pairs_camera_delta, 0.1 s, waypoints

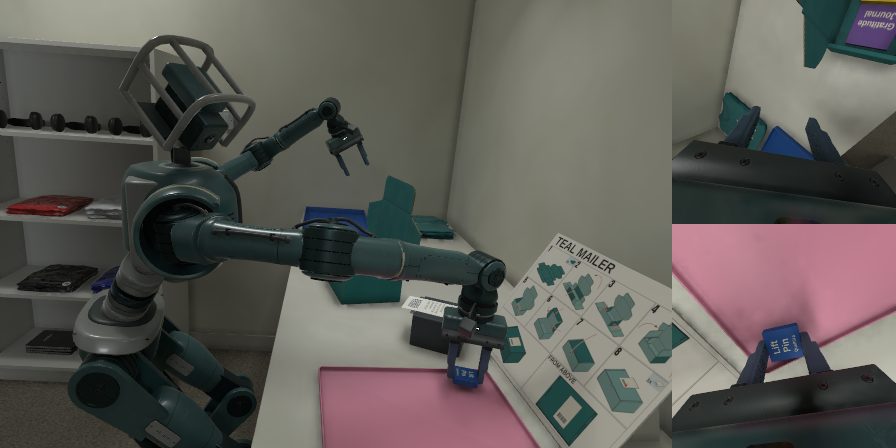R 248 285 850, -8 96 25, -97 -14 21, 44. L 68 -189 1473, 42 83 35, -87 49 -11, 64. Base. Camera 502, 7 -97 -25

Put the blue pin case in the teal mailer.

R: position x=-7 y=-51 z=-3 rotation rx=+0.1 ry=-0.3 rz=-0.2 grip=-4 | L: position x=-1 y=-1 z=-1 rotation rx=+0.0 ry=-0.8 rz=-0.3 | base forward=+0 left=+0 turn_left=+0.0
